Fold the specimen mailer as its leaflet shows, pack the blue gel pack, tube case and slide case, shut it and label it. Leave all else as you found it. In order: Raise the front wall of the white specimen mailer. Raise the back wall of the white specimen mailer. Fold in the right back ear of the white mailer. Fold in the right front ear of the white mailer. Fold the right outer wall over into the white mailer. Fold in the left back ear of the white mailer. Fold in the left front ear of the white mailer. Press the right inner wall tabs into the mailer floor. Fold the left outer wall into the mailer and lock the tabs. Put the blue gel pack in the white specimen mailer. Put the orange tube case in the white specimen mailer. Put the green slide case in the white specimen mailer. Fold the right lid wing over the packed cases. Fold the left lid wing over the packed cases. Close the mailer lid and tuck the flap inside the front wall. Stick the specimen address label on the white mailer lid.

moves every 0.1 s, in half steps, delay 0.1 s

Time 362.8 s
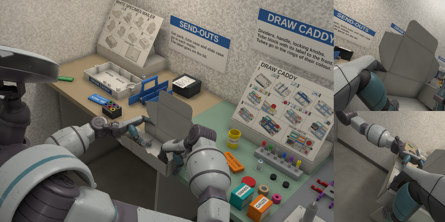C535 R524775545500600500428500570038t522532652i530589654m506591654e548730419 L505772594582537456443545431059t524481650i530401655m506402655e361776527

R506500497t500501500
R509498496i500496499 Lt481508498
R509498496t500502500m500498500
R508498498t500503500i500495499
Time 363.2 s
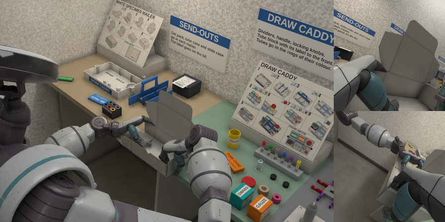C535 R525774544500600500428500570036t522533652i530588654m506589654e548730418 L505772594582537456443545431059t525481650i530401655m506402654e361776527

R505500499t500504500m500498500 Li500502499
Rt500504499i500494499m500497499 Lt481507498
Rt500505499i500494499m500497499 Lm500500501
Rt500505499i500493499m500496499
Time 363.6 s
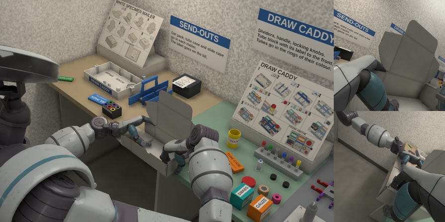C535 R526773543500600500428500570029t522537652i530586654m506587654e548730417 L505773594582537456442545432058t525481650i530402654m506402654e361776527

Rt500505499i500493499 Lt481507499
Rt500505499i500492499m500496500 Lt481506499
Rt500505499i500491498 Li500501501
Rt500505499i500491498m500496499
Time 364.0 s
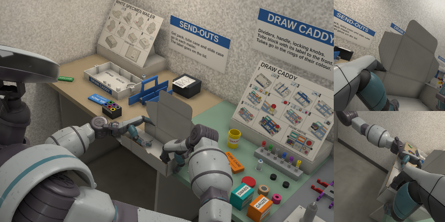C535 R525773543500600500428500570021t522543650i530584654m506585654e548730417 L504773594581538456442545432058t525480651i530402654m506402655e361776527

R504502500t500505499i500490498m500495499 Lt481506499
R504496500t500505499i500489498m500495499 Lt481505498
R504494500t501506499i500489498m500494499 Lt481504498i501503500
Rt501508498i500488497m500494499 Lt481505498
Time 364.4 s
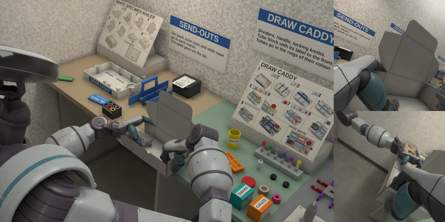C535 R525773543500600500428500570016t522545650i530582654m506583654e548730417 L504773594582538456442545432058t525480651i529401655m506402655e361776527

Rt501510497i499488497m500494499
Rt501511497i499487497m500494499 Lm499500499
Rt501512496i499487496m500494498 Lt480505499
Rt501513496i500487496m500494498
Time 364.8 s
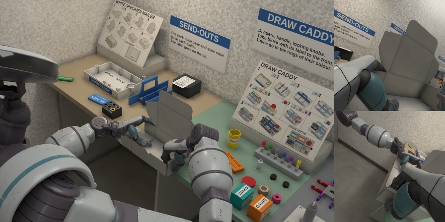C535 R526773543500600500428500570011t522547650i529578654m506579654e549729417 L505773594582537456442545432058t525480651i530401655m506402654e361776527

Rt501514495i500487496m500494498
Rt502514495 Lt480505499m501500501
Rt502515494i500489497m500495499
R501508503t502517494i500488497
R501516503t501515495i500489497 Lt479506499i500503500
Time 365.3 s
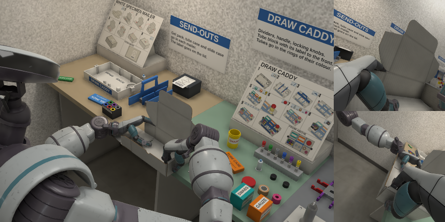C535 R526773543500600500428500570004t522549650i530573653m506575653e549729417 L504773594581538456442545432057t525479652i530401655m506402655e361776527

R501518503t500506498i500496499m500499500
Rt500499500i500501500m500501500 Lt479507499
Rm500502500 Lt479508498
Ri500502500 Lt478509498
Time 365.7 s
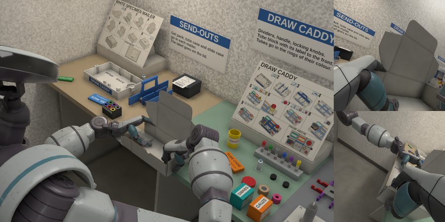C535 R526774543500600500428500570007t522547651i530574654m506575653e548730417 L504772594581537455442544432056t524478653i529401655m506402655e361776527

Rt500500499m500502500 Lt477510498
Rt500498500i499503500m500503500
Rt500491501i499507500m500507501 Lt477511497i501503499
R501504503t500484502i500510500m500509501 Lt476511497
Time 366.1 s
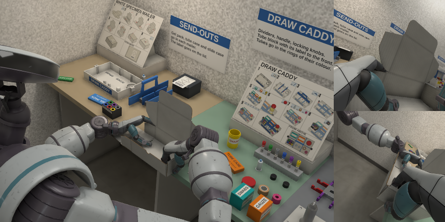C535 R526775543500600500428500570011t522546651i530577654m506578653e548730417 L504772594581537455442545432057t524479653i529402655m506402655e361776527

Rt499486502 Lt476512497
Ri500504501 Lt475512497
Ri500502501
Lt475513497i501502500
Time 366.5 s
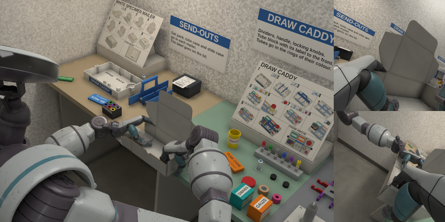C535 R526775543500600500428500570034t521531653i530586654m506586654e548730417 L504772594581537455442545432057t524479653i530402654m506402655e361776527

R508488514t500497500i500502500m500502500 Lt474513496
R517470526 Lt474514496
R519452527500504500500
R514442515502510501500 Lt473514496
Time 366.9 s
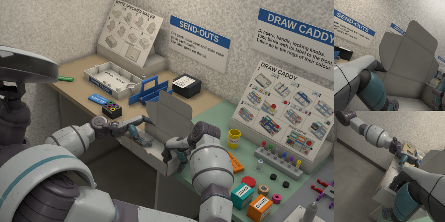C535 R528770546500600500429500570039t521529653i530588655m506588654e548729420 L504772594581537455442544432057t523480653i530402654m506402655e361776527

R515436506502512501500 Lt473514496i501501501
R519434504501512503500 Lt472514496
R527458497502514504500 Lt472515496
R534490490502516504500
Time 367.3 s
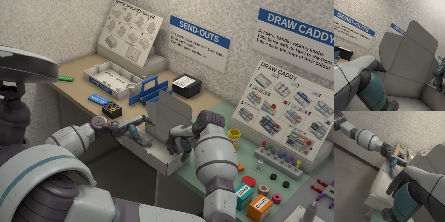C535 R531756547499600502435498576039t521528653i530588655m506588654e551724420 L504772594582537455442544431058t523480653i530402655m506402655e361776527

R527504490502512501500
R513504498 Lt472515495
R502504504500502500500
Lt472516495
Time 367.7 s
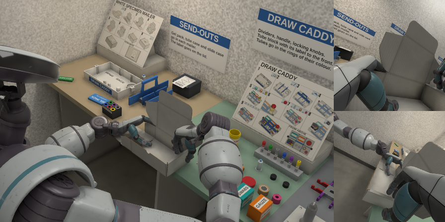C535 R535756545498600503441497580039t521528653i530588655m506588654e552724416 L505772594582537455442544431058t522480653i530402655m506402655e361776527

Lt472515495i500501499
hold
Li500500499
Lt472514495
R502504504
hold
Lt473513495
hold
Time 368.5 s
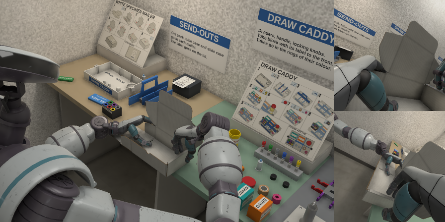C535 R535756546498600503441497581039t521528653i530588655m506588654e552724416 L505772594582537455442544431058t522480652i529402654m506402655e361776527

Li501500501
R502508504 Lt473513495
R502516504
R502524504 Lt474512495
R502528504m500501501
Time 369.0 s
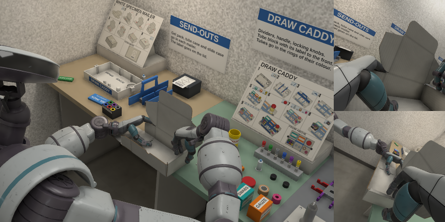C535 R535757546498600503441496581039t521528653i530588655m506587653e552724416 L505772594582537455443544431059t522480652i530401655m506402655e361776527

R501534503e499504497
R502536501m500504504 Lt476512496
R504540500m500506505 Lt478512496
R504546500 Lt479512496
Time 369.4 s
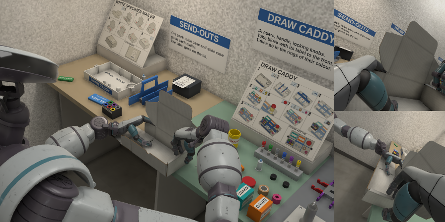C535 R534758546498600506441494581038t521528653i530588655m506584651e551725415 L504772593582536456443544431058t522480652i530400655m506402655e362776527

R504552500m500508506 Lt480513496i501503499
R505556499 Lt481513497
R506558497 Lt484513497m500500499
R506558497m499510508 Lt483513497
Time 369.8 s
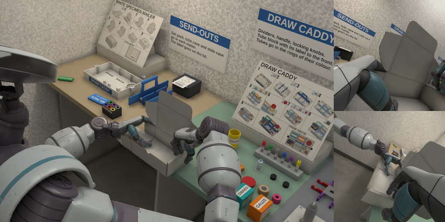C535 R534759547498600508441492580037t521528653i530588655m506583649e551726415 L504772593582536456443545431058t522479652i530400654m506402655e362776527

Rm499511509 Lt489514498i501504500
Rm499512510 Lt486513498
Rm499514511 Lt492514499m499500500
Lt488513499i501504501
Lt492513499m500500501
R506550497t500496500i500504500m499519510 Li500504501
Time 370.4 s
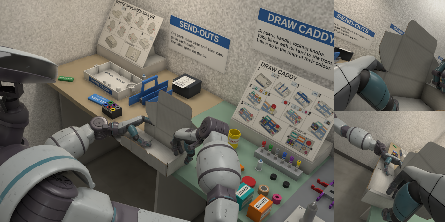C535 R534759547498600509441492580037t521528653i530588655m506582649e551726414 L504773594582537456443546432058t525480651i531401655m505402654e362777526

R506528497t500493500i500507500m499525510 Lt490512498
R505508499t500490500i500510500m499531509 Lt490511499
R503492502t500489500i500511500m499535507 Lt489511499i499504499
R494484515489496496500t500489500i500510500m499540503
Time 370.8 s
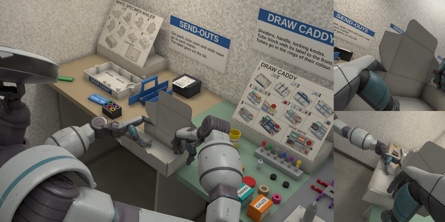C535 R535757545498600506441494581052t521520653i530596655m506589654e552725414 L504773594582538456442546432059t527481650i531402655m506402655e362776527

R481492537481488489500i500507500m500521499 Lt492509500
R477508544479484485500m500494497 Lt490508500i500501500
R483542534484484488500m501484498 Lt489506499
R492568518491486492500m500485498
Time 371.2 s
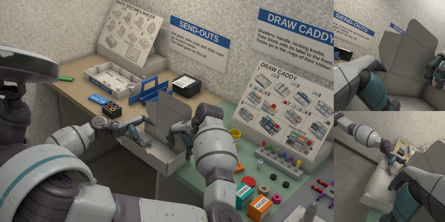C535 R532757552506600494435508575079t521511653i530605655m505616656e551721426 L504773594581539456442545432059t528483650i530404654m506402655e361776528

R496578511494488494500 Lt488505499i500499500
R496570511496490495500m500497499e486514520
R495556509e489510510 Lt489504500
R501540503 Li500499500
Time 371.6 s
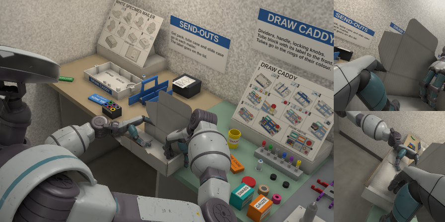C535 R531771554510599490429514569074t521511653i530605655m506605654e548723433 L504773594581539456442545432059t527482650i530403655m506402655e361776528

R500536500 Lt488503500
R503532499 Lt488503500i500499500
R503532499 Lt488502500
hold
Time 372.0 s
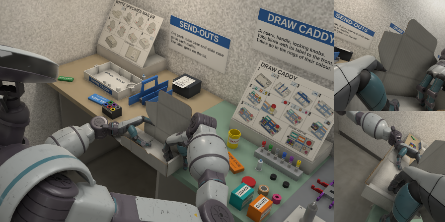C535 R530774554509599492429511569073t521511653i530603654m506605654e547725433 L504773594581538456442546432058t526480650i529401654m506402655e361776527

Ri500503500
Ri500504501m500501501 Lt488504500i501501500
R504530498 L505510503t488504501
R504534498i500505501 L509490505t487505501i501502500m500500499
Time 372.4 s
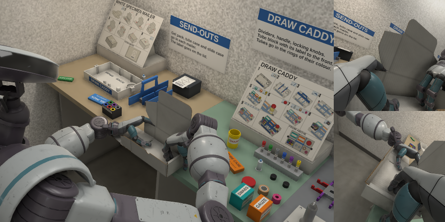C535 R530774554508599493429510569072t521511653i530602654m506604654e546726432 L504773594581538456442545432058t526479650i530401654m506402655e361776527

R504538498 L505476512t493500502i501500500m500503499
R504538498i500507501 L497482521t498495502i500499500m500507500
Rm500502501 L486496529t504490501m500510500
Ri500508501 L482506531t503489500m500511500
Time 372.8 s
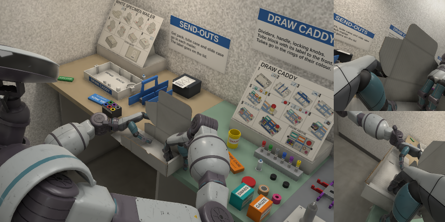C535 R530774554507600494428509569072t521511653i530602655m506604654e546726432 L504769596581538456442546433055t519479653i530401654m506406654e361775529

Ri500508500 L480504530498500503500t501490500m500505500
Ri500509500m500502500 L479504527491500511500t501498500m500504500
L476502525486500520500t500499500m500503500
Ri500510500m500503501 L474500524485500521500t500498500e447458555
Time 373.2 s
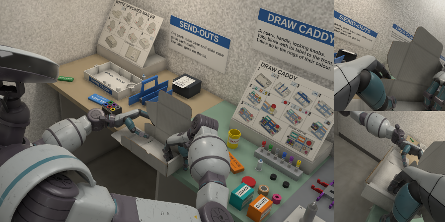C535 R530774554506600494428509569072t521511653i530603655m506605654e546726432 L499769601579541455440541431042t521470653i530401654m506414654e359773532

L475500523485500521500t500498500
Ri500510500 L478500522484500523500t500497500
Ri500511500 L478500522482500522500t501493499i500506500m500503499
L475500523482500522500t502480494i500515498m500507497
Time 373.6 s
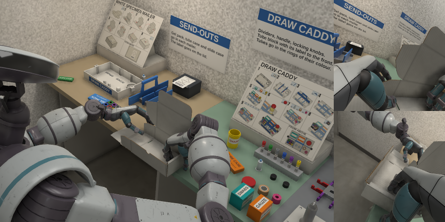C535 R531774554507600494428509569072t521511653i530603654m506605654e546726432 L493768605572548450435523428039t521468653i530401654m506416654e349764544

Ri500511500m499502501 L476502521484500523500t503469489i500523496m500512496
Ri500512500 L475500523485500521500t503475491
L481500521487500518500t501486495i500512497m500509498
L490504513493500512500t497526509i500494503m500491503
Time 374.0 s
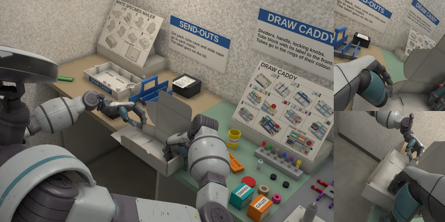C535 R531774554507600494428509569073t521511653i530603654m506605654e546726432 L487767609565552444433504426000t524439644i530422651m506427651e344755552

Ri500513500 Li500494504m500489504
hold
Li500499501
Ri500514500
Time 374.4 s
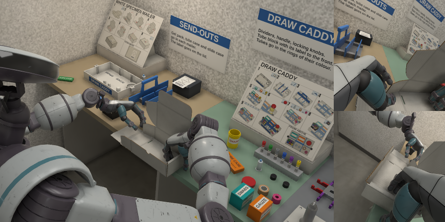C535 R531774554507600494428509569073t521511653i530603654m506605654e546726432 L486767609563553443433500426028t521465653i530416655m506418654e343753554

hold
L505506503i501501500
L505508503
Ri500514499
Ri500515499
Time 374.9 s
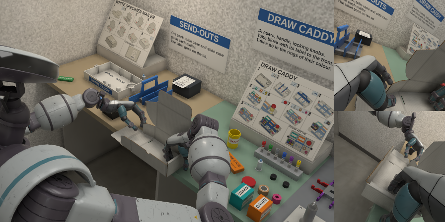C535 R531774554507600494428509569073t521511653i530604655m506606654e547726432 L486767609563553443433500426030t521467653i530416655m506417654e343753554

hold
Li499502500
Rm499501501 L512506495
L523506484i499502499
Ri501516499m499500501 L514504469498496499500
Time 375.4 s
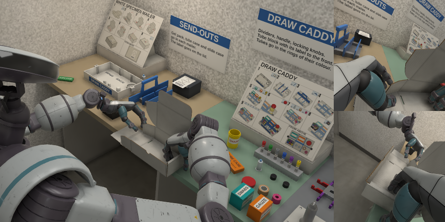C535 R531774554507600494428509569073t521511653i530604654m506606654e547726432 L488768608563553443433500426029t521467653i530417655m506417654e344753554

L490504457500492500500i500501499
L481506449500492500500
L488504445498492499500
L504504445498492499500
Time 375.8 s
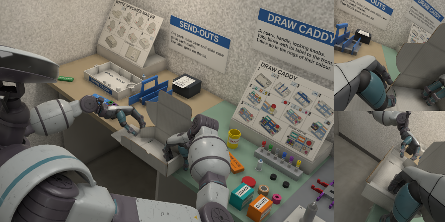C535 R531774554507600494428509569073t521511653i530604654m506606654e547726432 L486768598566553447437501422029t521467653i529417654m506417654e337754550

Ri501517500m499500502 L518504446500492500500
L529506450499490502500i501502500
L540504456497486501500
L550506462498480499500
